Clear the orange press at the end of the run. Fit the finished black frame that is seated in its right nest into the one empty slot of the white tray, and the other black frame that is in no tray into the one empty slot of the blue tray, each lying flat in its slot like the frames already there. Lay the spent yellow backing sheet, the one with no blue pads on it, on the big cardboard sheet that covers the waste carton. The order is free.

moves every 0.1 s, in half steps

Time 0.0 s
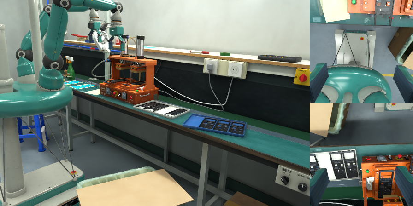C516 R442530617500600500426500568096e381469579 L395523688500600500574500432096e324477683

R500498500 L500498500
R500502500 L500502500
R499516498e500518500 L499516498e500518500
R499532498e499536498 L499532498e500536500
R499544498e500544500 L499544498e500544500
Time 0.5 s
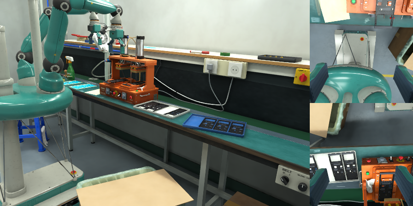C516 R442536617500600500426500568096e381473579 L395529688500600500574500432096e324480683

R500550500e500542500 L500550500e498542501
R499548498e500542500 L500548500e498542501
R500540500e500542500 L500540500e500542500
R500536500e500542500 L499536498e500540500
R500532500e500542500 L499534498e500540500
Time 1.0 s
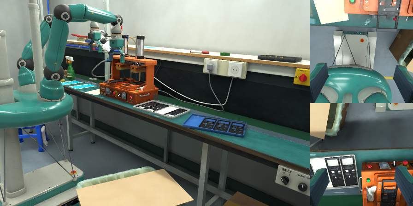C516 R442548617500600500426500568096e381485579 L395542688500600500574500432096e324492683

R499522498e499538498 L500522500e502538499
L500506500
hold
hold
hold
hold
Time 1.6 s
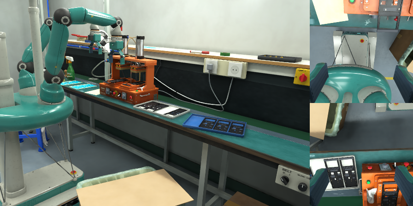C516 R442550617500600500426500568096e381489579 L395543688500600500574500432096e324497683

R501508523500478500465 L475510514500500500465
R502520546501456502460 L448522532498500501460
R503526556500448503460 L425532548498500501460
R504526554500448500460 L417538553500500503460
R504524554500446500460 L408540553500500503460
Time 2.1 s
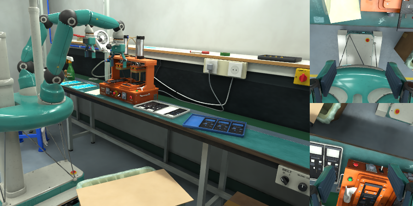C516 R444556627499600500407499538073e387490584 L381551698499600499574500432069e310492688

R503524556501446502460 L405540552500500500471
R504526557503446500465 L407540551
R503528556503446500500 L413538546502500499500
R502528554502448499500 L429532537
R503528556502448499500 L447524527
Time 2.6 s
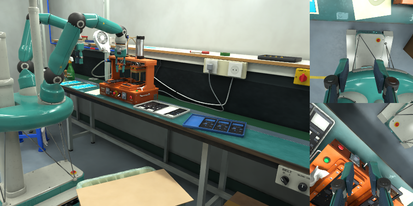C516 R445564643498600500401498488024e395493593 L358562711500600499574499432040e290489692

R504528554502446499500 L471512515
R506528553500446500500
R505528551502448499500
R505528551502448499500
R509532553502452499500
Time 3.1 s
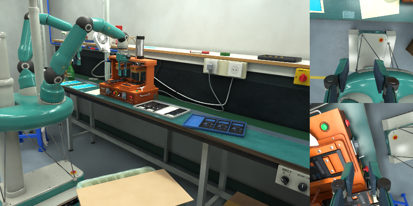C516 R446571656499600499416499445024e401497604 L354564713500600499574500432040e287489692

R517538557502460499500
R523540549502476499500
R524534534
R516518518
R504504505502500499500
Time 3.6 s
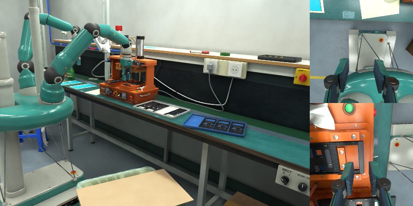C516 R452581668499600500432499427024e408504615 L354564713500600500574500432040e287489692

hold
hold
hold
hold
R500494500 L499496498
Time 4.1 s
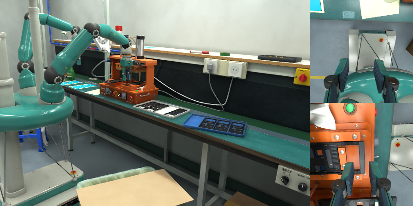C516 R452581668500600500432500426024e408504614 L354564713500600499574500432040e288489692

L499494498502500499500
R499496498
hold
hold
hold
R500516500
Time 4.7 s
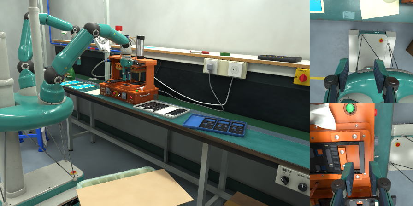C516 R452581668500600500432500426024e408503614 L354563713500600500574500432040e287489692

R500534500
R499538498
R499528498
R499518498
R500510500
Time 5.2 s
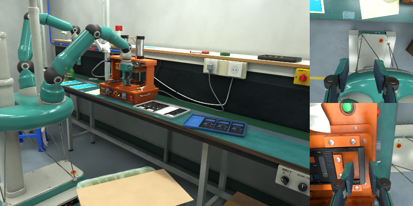C516 R452589668500600500432500426024e410505615 L354563713500600500574500432040e287489692

hold
hold
R499496498500500500477
hold
hold
hold
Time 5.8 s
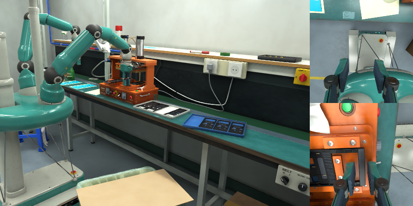C516 R452590668500600500432500427014e410506616 L354563713500600500574500432040e287489692

hold
hold
hold
hold
hold
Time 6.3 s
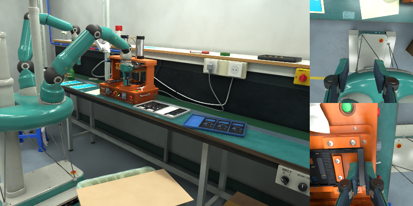C516 R452590668500600500432500427009e410506616 L354563713500600500574500432040e287489692

R500490500
R500480500
R499468498
R499466498
R499476498
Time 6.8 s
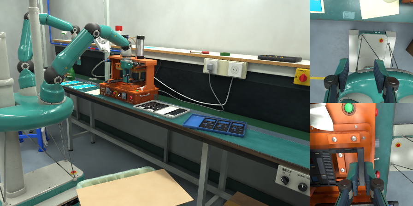C516 R452584668500600500432500426009e409504615 L354563713500600500574500432040e287489692

hold
hold
hold
R479496476
R456496448
R436492426
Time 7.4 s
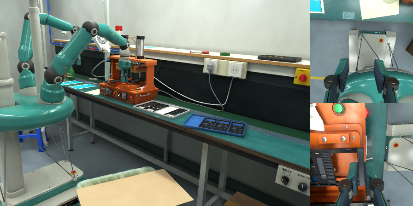C516 R447583663500600500432500427009e405500610 L354563713500600500574500432040e287489692

R427490412
R434488401500498503500
R451486391498496504500
R489486386498494504500
R526486386497492505500
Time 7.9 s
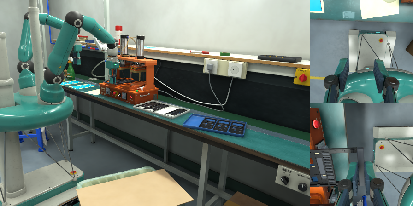C516 R433581636499600501434500425009e391491588 L354563713500600500574500432040e287489692

R556492394495492504500
R579502405495496504500
R594510419495498504500
R604518431494500502500 L500498500
R612528449494500502500
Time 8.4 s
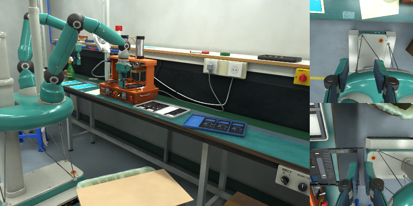C516 R454582612495600498437495423009e398495585 L354563713500600500574500432040e287489692

R615534462
R617538471497500500500
R620542476
R619546482
R615550486499500496500
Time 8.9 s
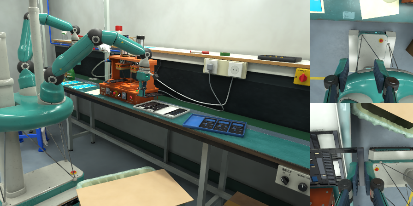C516 R485593604493600496437492423009e422515591 L354563713500600500574500432040e287489692

R603548491500500494500
R591544496500500494500
R568546497500500494500
R540556497
R517546498
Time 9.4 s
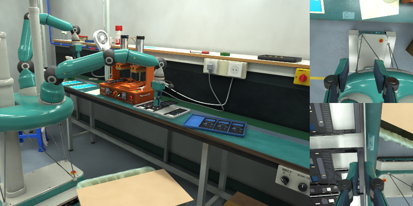C516 R505607602496600496437494423009e436541596 L354563713500600500574500432040e287489692

R506522498
R502502499
hold
hold
R500502500502500499500
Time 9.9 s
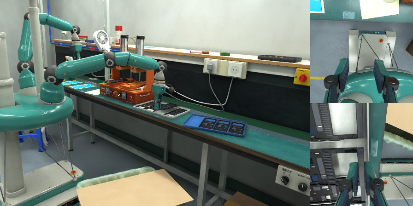C516 R506610602496600496437495423009e437542596 L354563713500600500574500432040e287489692

R497510500
R499514498
R499514498
R500512500
R500510500
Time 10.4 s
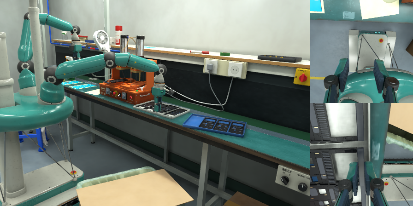C516 R506614602497600497437495423009e437543595 L354563713500600500574500432040e287489692

hold
hold
hold
R500498500500500500512
hold
hold
